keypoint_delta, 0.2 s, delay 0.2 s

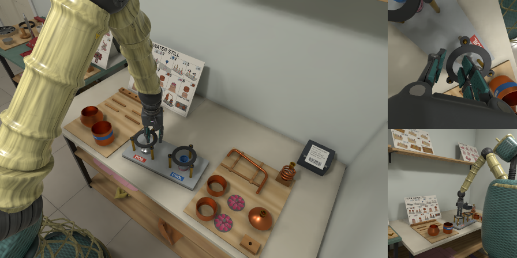R -130 795 711, -1 100 0, -100 -1 -5, 38. Base. Camera 913, 4 72 69, 100 -5 0

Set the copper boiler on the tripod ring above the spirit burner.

R469449517513500501486500499 B500500500
